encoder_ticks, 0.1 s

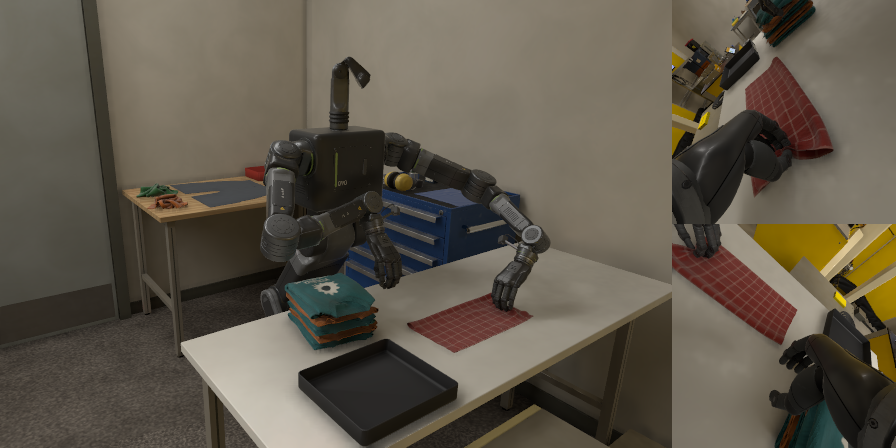R joints 59 32 -83 132 33 -101 91, 322 -65 907, -14 0 -99, 99 -1 -14, 43, tips 15 18 124, 21 76 125, 4 76 125, -13 76 122, -28 78 109. L joints 64 42 -83 58 120 -64 -90, 508 252 813, 0 -3 -100, 0 100 -3, 4, tips 16 -43 119, 21 -60 123, 4 -65 124, -13 -65 122, -27 -67 109. Torso joints 344. Base. Camera 1322 -999 1482, -77 57 -29, 60 80 2
2716,2414,1098,3552,2427,894,3085,43,15,18,124,21,76,125,4,76,125,-13,76,122,-28,78,109,2774,2521,1107,2706,3417,1315,1025,4,16,-43,119,21,-60,123,4,-65,124,-13,-65,122,-27,-67,109,344,0,0,2048

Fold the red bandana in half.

2716,2414,1098,3552,2427,894,3085,43,15,17,124,21,76,125,4,76,125,-13,75,122,-28,77,109,2774,2519,1107,2708,3415,1317,1028,0,16,-47,118,21,-56,122,4,-61,123,-13,-61,122,-27,-63,109,344,0,0,2048
